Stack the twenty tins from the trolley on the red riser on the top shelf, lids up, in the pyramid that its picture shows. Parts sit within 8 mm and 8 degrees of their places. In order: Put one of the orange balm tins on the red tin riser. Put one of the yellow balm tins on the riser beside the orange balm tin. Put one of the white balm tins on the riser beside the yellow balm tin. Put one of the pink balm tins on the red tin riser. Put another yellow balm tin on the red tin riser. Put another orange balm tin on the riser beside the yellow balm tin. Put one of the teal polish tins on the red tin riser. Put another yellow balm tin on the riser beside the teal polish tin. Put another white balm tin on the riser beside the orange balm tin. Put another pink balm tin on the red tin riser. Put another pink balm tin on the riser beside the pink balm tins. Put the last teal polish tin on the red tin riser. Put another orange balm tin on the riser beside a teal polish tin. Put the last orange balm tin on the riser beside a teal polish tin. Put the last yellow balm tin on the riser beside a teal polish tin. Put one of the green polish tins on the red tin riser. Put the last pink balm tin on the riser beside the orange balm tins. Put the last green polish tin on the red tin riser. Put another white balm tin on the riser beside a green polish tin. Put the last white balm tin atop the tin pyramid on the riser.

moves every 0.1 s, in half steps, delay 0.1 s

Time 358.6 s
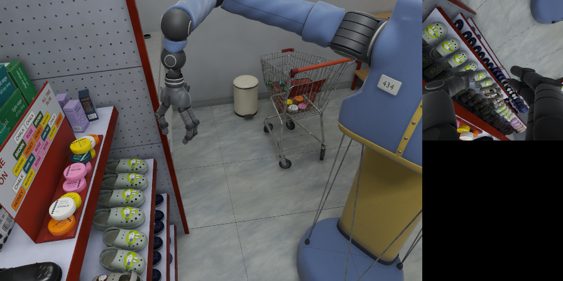C540 R456654449490598484587501450073t500451677i515547678m485547678e497568564

Re499504498
hold
hold
B498498496
B495494488
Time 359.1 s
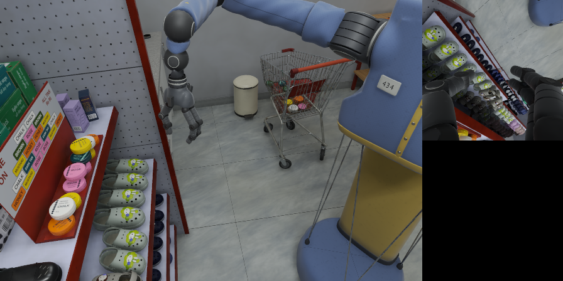C540 R457656450491598485587500450073t500451677i515547678m485547678e497568565

R503496503500500500500 B490488479
B486483469
B482479460
B477474451
B473470443
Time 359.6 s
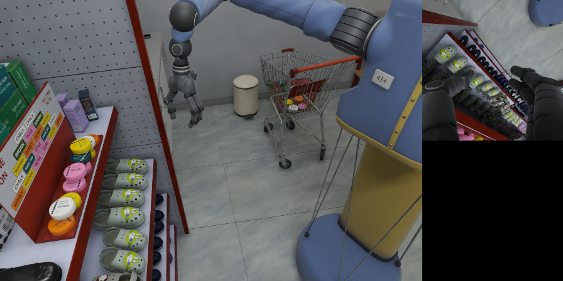C540 R459656478490599486582500442073t500451677i515547678m485547678e510568589

B470467437
B468465431
B465462425
B463460422
B461458418
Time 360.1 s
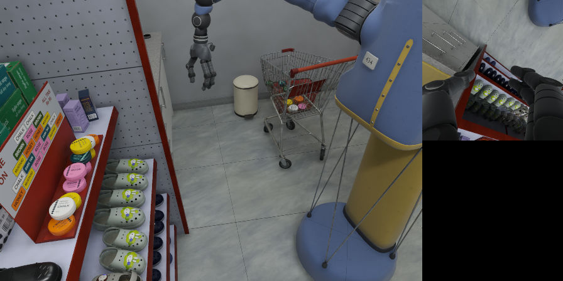C540 R478656557487598489563500423073t500451677i515547678m485547678e562568656

B460458417
B460458416
B460458418
B461459419
B463461423
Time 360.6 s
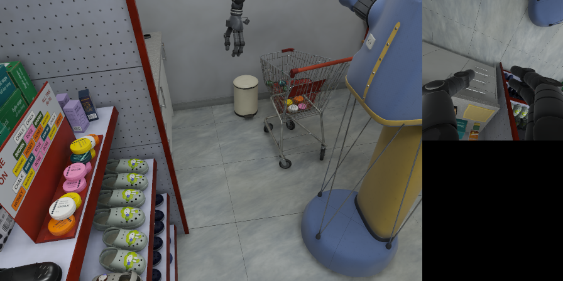C540 R525655637484598493537500407073t500451677i515547678m485547678e634568706

B466463426
B469466433
B471469439
R500496496 B475472446
B479476454
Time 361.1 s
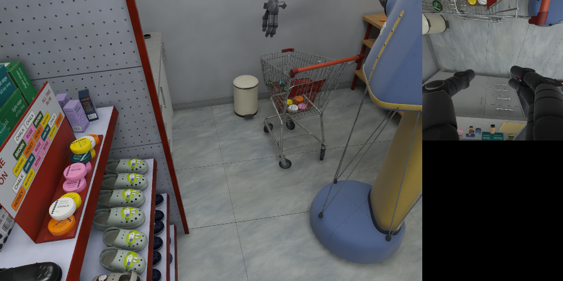C540 R575656686483598497515500401073t500451677i515547678m485547678e689567726

B483480462
B487485473
B491490482
B496496491
hold
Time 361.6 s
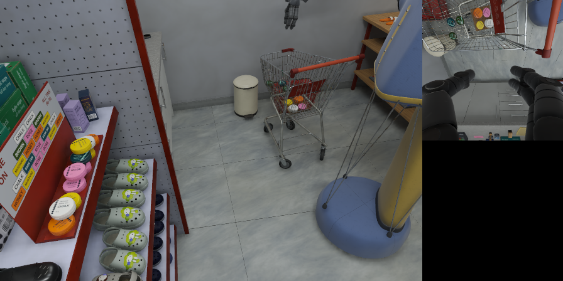C540 R608655708482598500502500400073t500451677i515547678m485547678e726567732

hold
hold
hold
R511514522500502500500t500498500i500503500m500503500
R514532546502506499500t500497500
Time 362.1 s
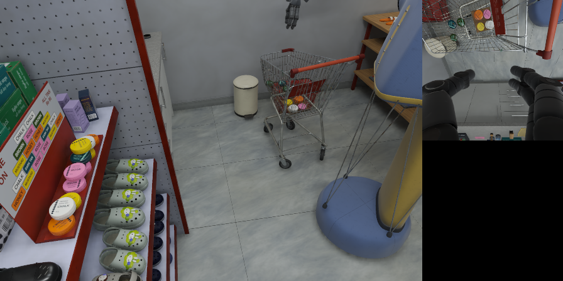C540 R608656709483598500502500400073t500451677i515547678m485547678e727568733

R515548567503510501500i500503500
R515556578503512501500
R521568586503514501500e534536504
R523570592505516502500e533530502
R524572594505518502500
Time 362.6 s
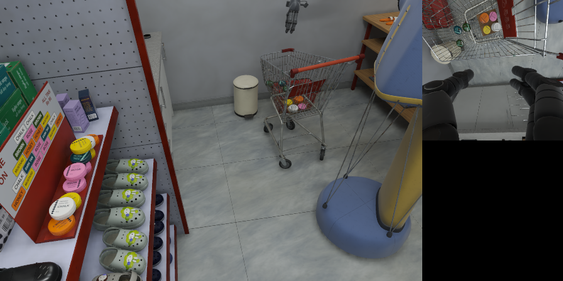C540 R613671729483599502492501400079t500449677i515550678m485549678e734577733

R524574594505518502500
R521574593507520502500
R521576591508520503500
R521580591506520504500
R522580588506520504500e503518501
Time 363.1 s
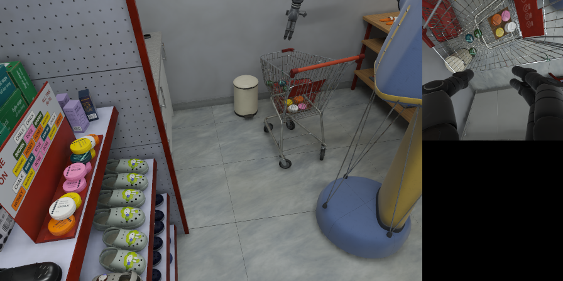C540 R619692754483598509475505403079t500448677i515550678m485549678e738585734

R519582587506522504500
R516582584506522504500
R518588579506520504500
R517590575509520505500
R514598570507520506500e463528504
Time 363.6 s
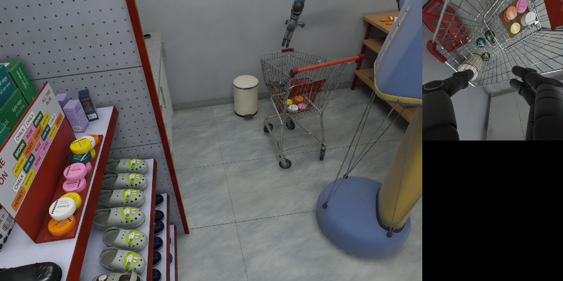C540 R624716777483597515457507410079t500448677i515550678m485549678e734590735

R511604560507520506500e452528504
R507606546507518506500e448534503
R506614536507518506500e444542498
R506616526505518507500e440554500
R507620517505516507500e438556496
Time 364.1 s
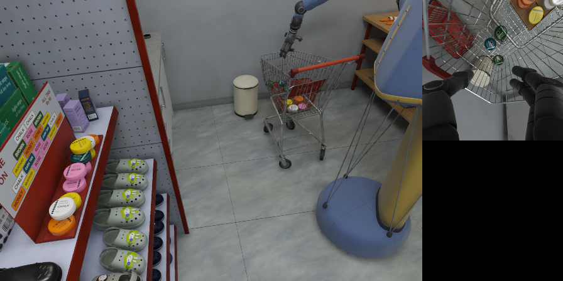C540 R627743791484596522443509419079t500448677i515550678m485549678e723596736

R508620510505514507500
R507620506505512507500
R508622503504510505500
R507622502e433586481
R507610502e434584479
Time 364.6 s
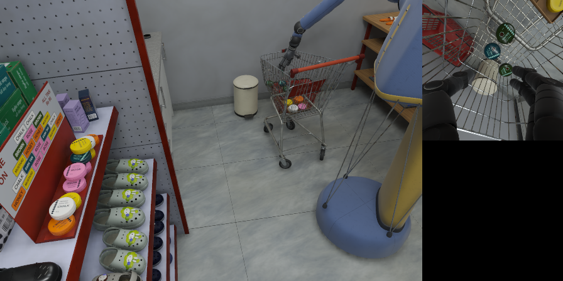C540 R629776795483595527432509427079t500448677i515550678m485549678e709613734

R503594503
R501572504
R498554501501500502500e477572479
R497526499
hold
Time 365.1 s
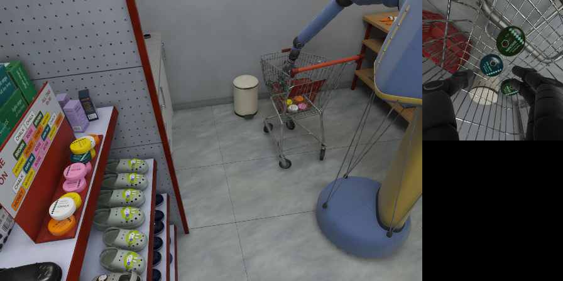C540 R630801797483595527432509427079t500448677i515550678m485549678e698632729

R497494499
R499496496
hold
hold
R502496499
R503496503
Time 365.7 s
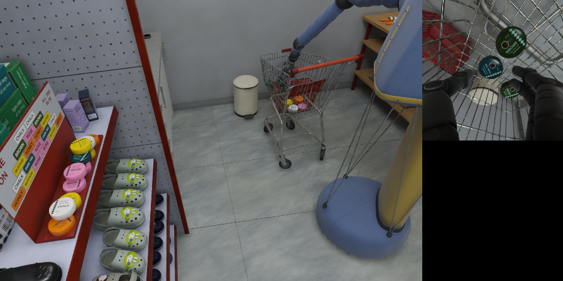C540 R630801797483595527432509427079t500448677i515550678m485549678e698633729

hold
hold
hold
R502508499500504500500e496532489
R503522503501508502500e496550484
